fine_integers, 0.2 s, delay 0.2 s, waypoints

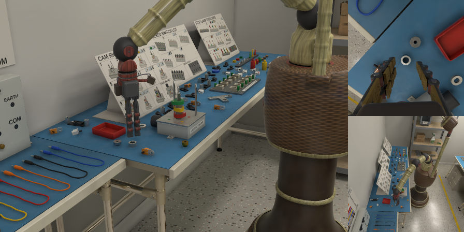R 538 556 69, -1 0 -100, 71 -70 0, 47. Base. Camera -186 1684 615, 41 -84 -35, -90 -44 -2
53772,55633,6914,28960,12135,-140,4733,0,0,0

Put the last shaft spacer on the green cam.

53840,55681,5458,28957,12137,-139,4735,-2,66,1
